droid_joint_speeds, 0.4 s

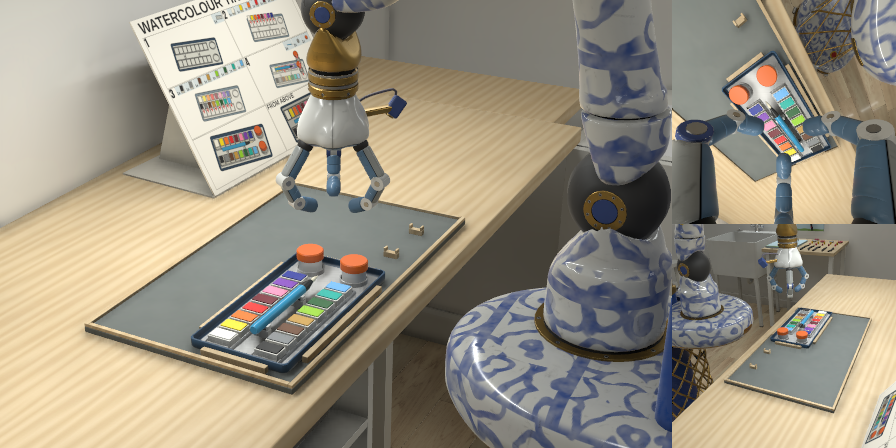R joints 2 3 7 122 -1 55 -110, 402 30 146, 1 -1 -100, -44 90 -1, 46, tips 0 -32 133, 27 15 133, -27 15 132. Torso joints 527. Base. Camera -178 1164 716, 41 -81 -42, -89 -45 0

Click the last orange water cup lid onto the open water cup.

[-0.08, -0.03, 0.10, -0.13, 0.01, 0.18, -0.30, 0.68, 0.000, 0.000, 0.000, 0.000, 0.000, 0.000, 0.000, 0.000, 0.000, 0.000, 0.000, 0.000, 0.000]
